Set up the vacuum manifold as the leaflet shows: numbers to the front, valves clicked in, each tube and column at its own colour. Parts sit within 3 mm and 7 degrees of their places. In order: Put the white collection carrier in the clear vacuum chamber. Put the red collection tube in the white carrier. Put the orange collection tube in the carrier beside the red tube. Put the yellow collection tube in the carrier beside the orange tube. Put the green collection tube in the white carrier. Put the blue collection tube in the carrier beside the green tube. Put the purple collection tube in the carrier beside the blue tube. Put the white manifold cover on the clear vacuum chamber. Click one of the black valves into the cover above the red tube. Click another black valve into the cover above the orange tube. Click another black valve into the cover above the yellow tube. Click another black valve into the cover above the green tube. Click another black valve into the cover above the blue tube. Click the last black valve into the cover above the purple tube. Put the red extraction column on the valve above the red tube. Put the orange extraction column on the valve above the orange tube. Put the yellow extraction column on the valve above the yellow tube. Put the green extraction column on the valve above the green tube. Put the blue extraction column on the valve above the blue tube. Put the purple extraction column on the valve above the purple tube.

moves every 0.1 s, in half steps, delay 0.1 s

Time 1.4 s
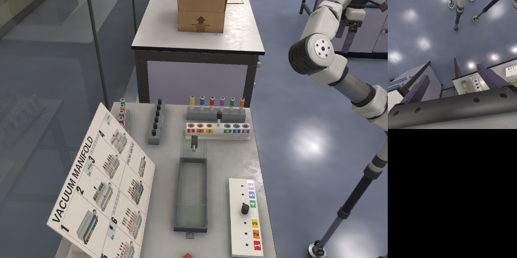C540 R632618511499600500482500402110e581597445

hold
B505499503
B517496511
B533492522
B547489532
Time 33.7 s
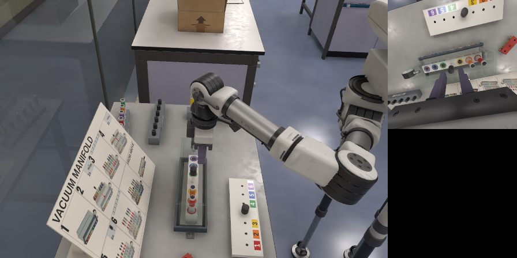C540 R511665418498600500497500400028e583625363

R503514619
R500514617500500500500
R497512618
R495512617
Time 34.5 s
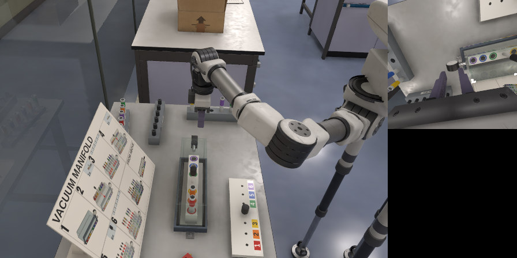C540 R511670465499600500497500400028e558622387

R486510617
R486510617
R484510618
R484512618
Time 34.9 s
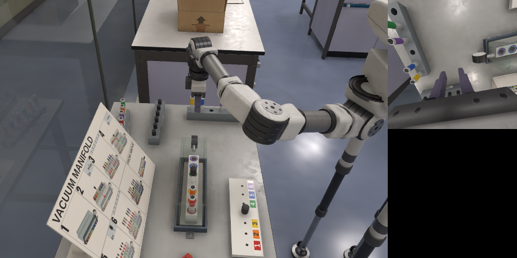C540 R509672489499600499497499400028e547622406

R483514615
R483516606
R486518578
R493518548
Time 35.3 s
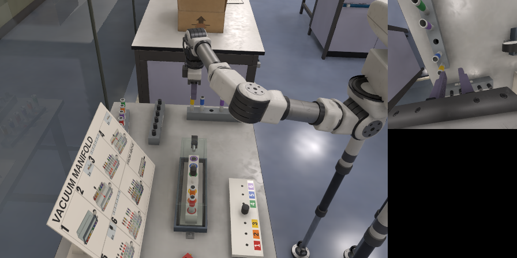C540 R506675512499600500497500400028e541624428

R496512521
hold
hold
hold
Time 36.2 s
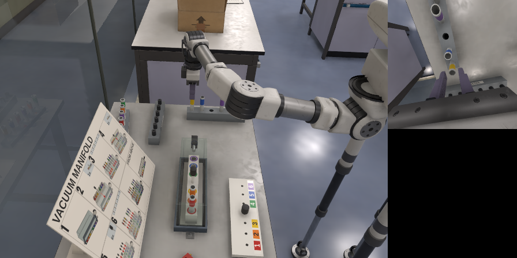C540 R505680518498600500497500400028e540627434

R501526498
R501510498
hold
R500500500501500498472
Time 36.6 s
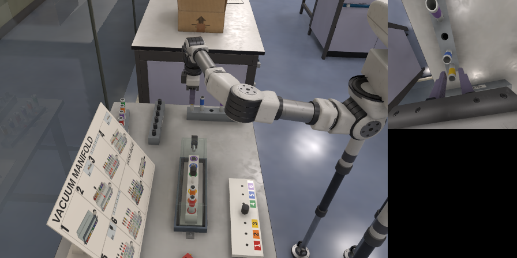C540 R505686518498600500497500400028e539630434

hold
hold
hold
hold
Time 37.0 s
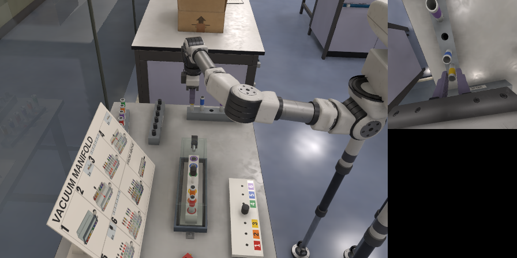C540 R505686518499600501497501400015e539630433

hold
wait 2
R500484500
R500462500
R499428502
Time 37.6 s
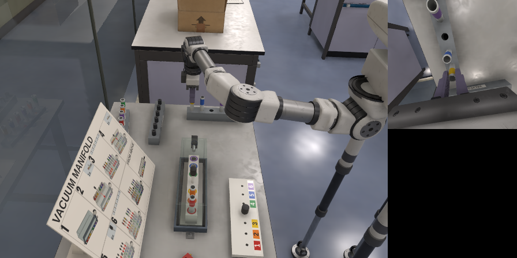C540 R505684518499600501497501400015e539629433

R497404496
R495396475
R492406446
R487426417
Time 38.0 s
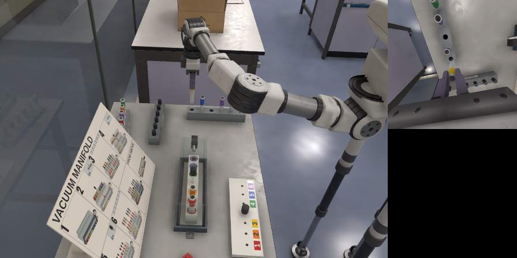C540 R504666515499600501497501400015e541621433

R485446400
R486466389
R486476384498500499500
R487482383
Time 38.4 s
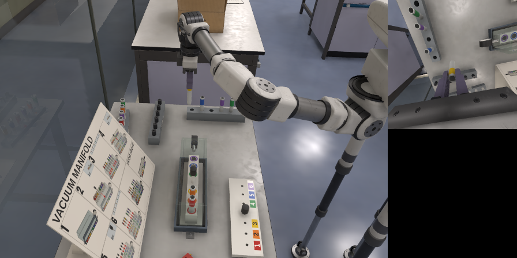C540 R502656498499600501497501400015e545616419

R487488383
R488492384
R491494383
R494492382
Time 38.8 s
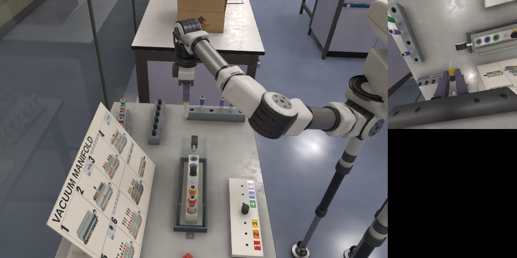C540 R499654472499600500497500400015e551616402

R494492382
R496492383
R498490382
R503490382
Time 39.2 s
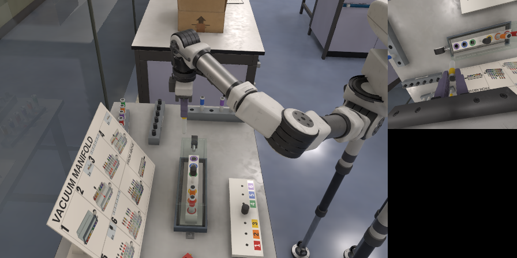C540 R498652451499600500497500400015e559617387

R505490381
R512488382e558496445
R519490386
R529510396e568494447
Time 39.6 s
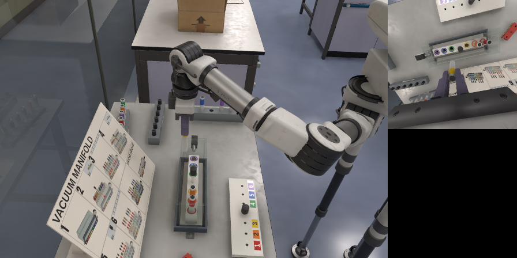C540 R499650424499600500497500400015e570617376

R536540413e569498450
R530574443e553516458
R516592474e526536471
R505584494
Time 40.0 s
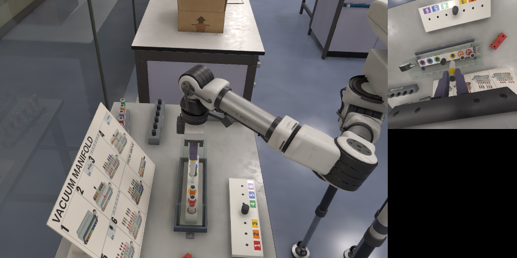C540 R505659409499600500497500400015e582618366

R501558498
R500528500
hold
hold
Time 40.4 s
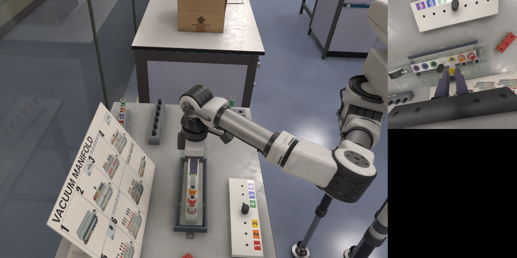C540 R506670409500600499497499400015e583624363

hold
R502514501
R501528503
R499536502
R499532502
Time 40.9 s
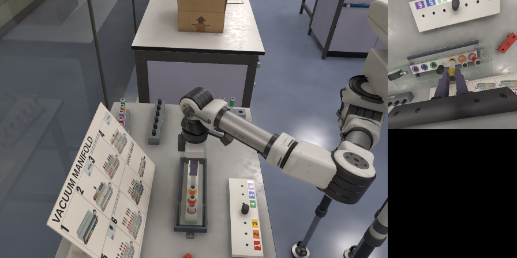C540 R506672409500600499497499400015e583625363

R500536500
R500542500
R500542500
R502534501500500500510
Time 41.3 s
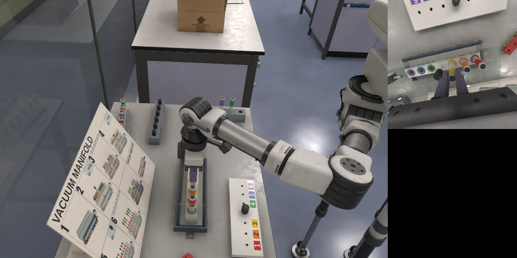C540 R505680409500600499497499400015e583629362

R502518501500500500507
R500506500
hold
hold
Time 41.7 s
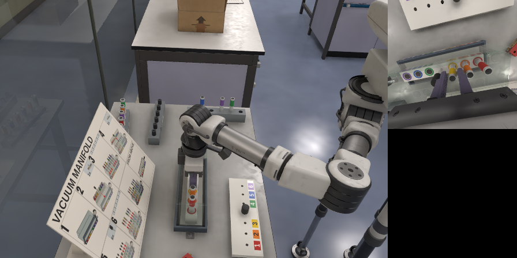C540 R506684409500600499497499400025e583631362

hold
hold
hold
R500484500
R500464500500500500506
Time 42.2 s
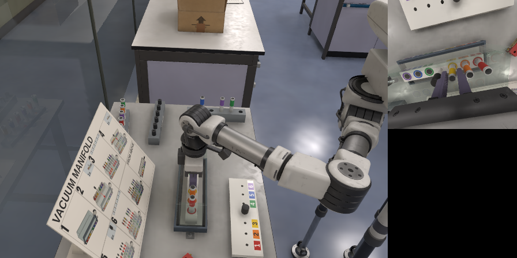C540 R506684409500600499497499400022e583631362

R505434503
R515418510
R535428536
R555456563
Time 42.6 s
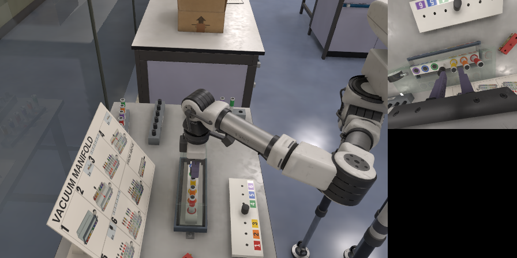C540 R507671410500600499497499400028e584625363

R562488584500500500500
R559504594
R553512602
R547510605
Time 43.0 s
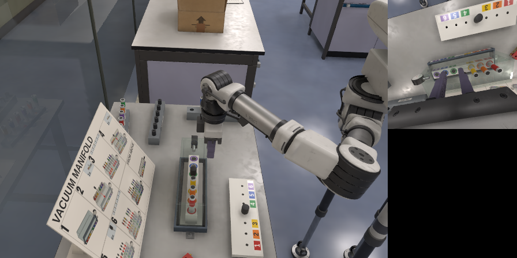C540 R519668427499600499497499400028e584621363

R542510605
R539508608
R537508607
R534508608
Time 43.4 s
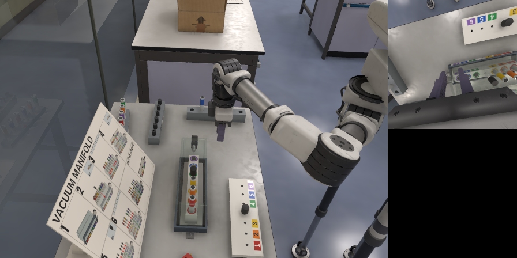C540 R527670446499600499497499400028e576619370

R531508609
R531508609e442480569
R529506610
R527506609
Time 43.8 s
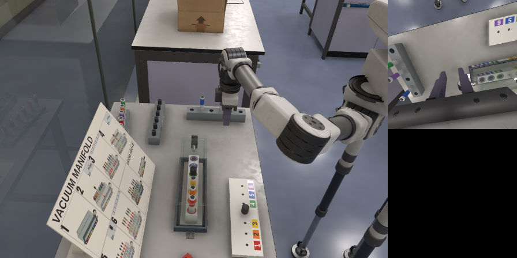C540 R533672468499600499497499400028e564616382

R526506610
R526508610502500501500
R525508612
R523508611
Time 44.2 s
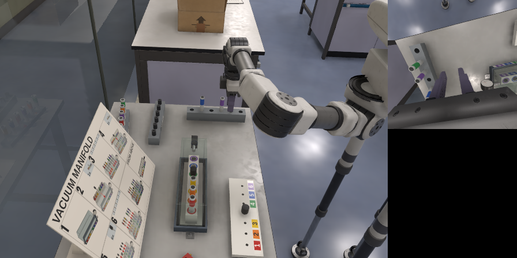C540 R539673490499600499497499400028e553613400

R522510609
R520512601
R516516574
R508518545
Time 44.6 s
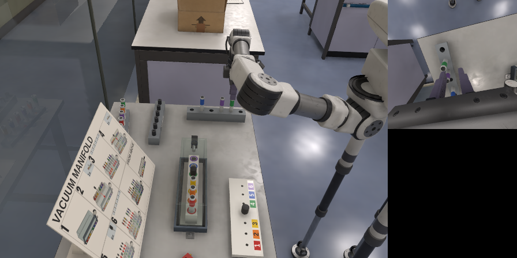C540 R544675514499600500497500400028e545613421

R504512518
hold
R500500500
hold
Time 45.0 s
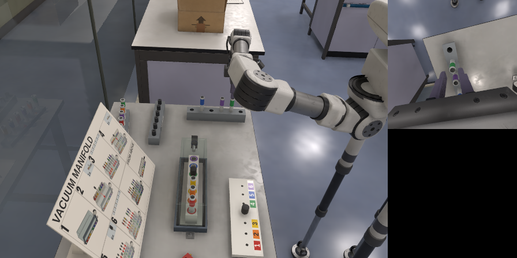C540 R545677517499600500497500400028e544614426

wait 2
R500516500
R500534500
R503546499
R502542501
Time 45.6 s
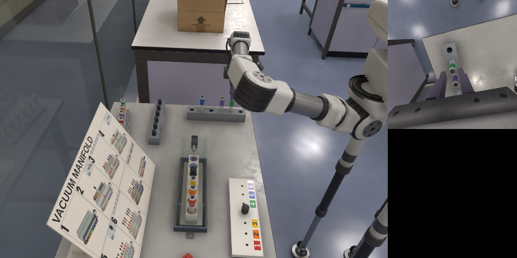C540 R544680517499600500497500400028e543615426

R500526500
R500510500
hold
R500500500500500500472
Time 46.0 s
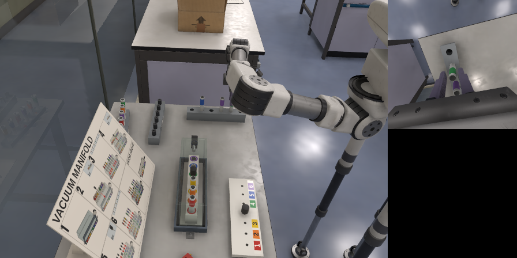C540 R545686517499600500497500400028e542618427

hold
hold
hold
hold
hold
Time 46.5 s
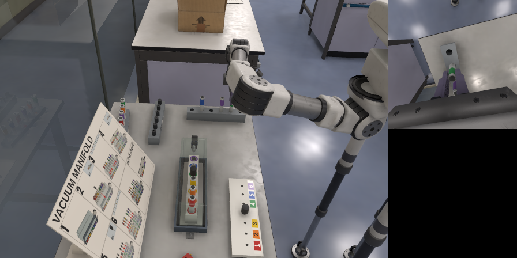C540 R545686517499600500497500400015e542618427

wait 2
R500484500
R500464500
R498432499
R497408496e506484497
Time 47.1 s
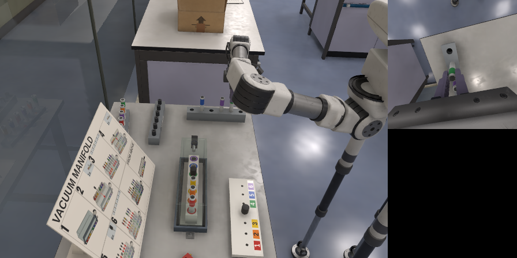C540 R545682517499600500497500400015e543617426

R492396485e508486484
R484400465
R473418439
R465440416
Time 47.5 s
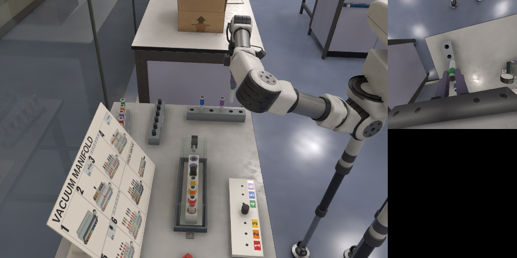C540 R543662513499600501497501400015e545612423

R459466402
R456480398
R455488396
R455492396e536508417
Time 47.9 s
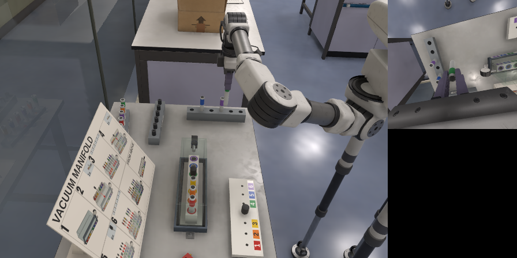C540 R534655494499600501497501400015e550611407

R454494393e543500421
R456494394e545502426
R456494394e543508434
R455494396
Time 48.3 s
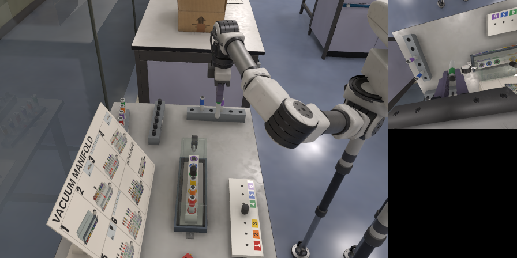C540 R525654472499600500497500400015e558613391

R455494396
R455494396
R454498393
R455502396e535508462
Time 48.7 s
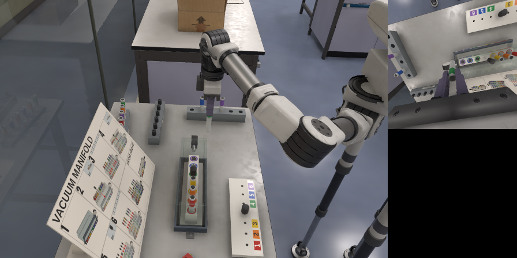C540 R518652454499600500497500400015e566616380

R457514396e535502467
R459530405e532510469
R469558425
R478578450
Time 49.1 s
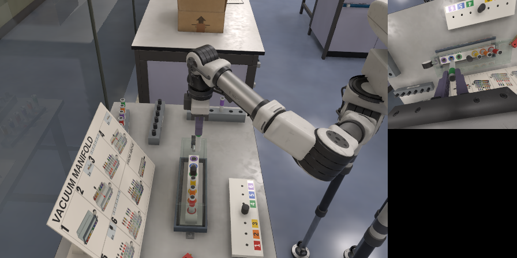C540 R508656431499600500497500400015e573618372

R490574477
R497552494
R500526500
hold
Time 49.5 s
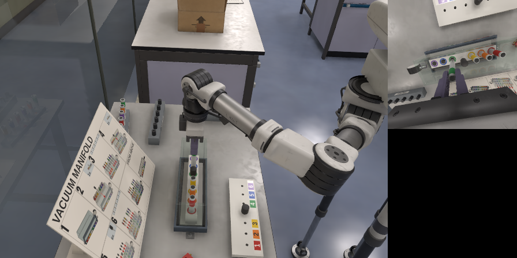C540 R506669427499600500497500400015e575625369

R500502500
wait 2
R500514500
R502528501
R502536501
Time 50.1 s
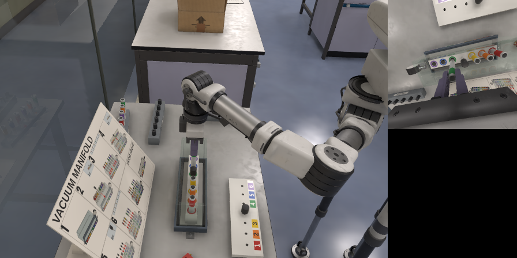C540 R506670427499600500497500400015e575626368

R500532500
R500538500
R500544500
R500542500
